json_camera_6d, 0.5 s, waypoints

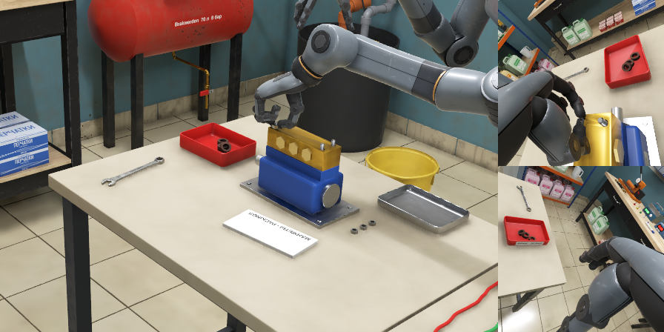R 179 -335 1960, -5 90 43, -100 -6 0, 96, tips 17 -13 122, 29 106 123, 6 107 125, -18 107 121. L 52 -78 1685, -5 90 43, 95 17 -25, 1, tips 16 -33 106, 25 -57 108, 6 -44 71, -13 -40 63. Base. Camera 787, 5 -90 -43
{"right": {"position": [0.179, -0.335, 1.960], "rotation": [-0.028, 0.426, -0.904, -0.998, -0.061, 0.002], "gripper": 0.096, "thumb": [0.017, -0.013, 0.122], "index": [0.029, 0.106, 0.123], "middle": [0.006, 0.107, 0.125], "ring": [-0.018, 0.107, 0.121]}, "left": {"position": [0.052, -0.078, 1.685], "rotation": [0.302, -0.401, 0.865, 0.952, 0.172, -0.253], "gripper": 0.001, "thumb": [0.016, -0.033, 0.106], "index": [0.025, -0.057, 0.108], "middle": [0.006, -0.044, 0.071], "ring": [-0.013, -0.040, 0.063]}, "base": [0.000, 0.000, 0.000]}

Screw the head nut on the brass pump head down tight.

{"right": {"position": [0.179, -0.335, 1.960], "rotation": [-0.029, 0.426, -0.904, -0.998, -0.061, 0.003], "gripper": 0.096, "thumb": [0.017, -0.013, 0.122], "index": [0.029, 0.106, 0.124], "middle": [0.006, 0.107, 0.125], "ring": [-0.018, 0.107, 0.121]}, "left": {"position": [0.050, -0.077, 1.686], "rotation": [0.956, -0.089, 0.279, 0.290, 0.421, -0.860], "gripper": 0.000, "thumb": [0.020, -0.047, 0.100], "index": [0.024, -0.043, 0.100], "middle": [0.006, -0.044, 0.067], "ring": [-0.013, -0.040, 0.059]}, "base": [0.000, 0.000, 0.000]}
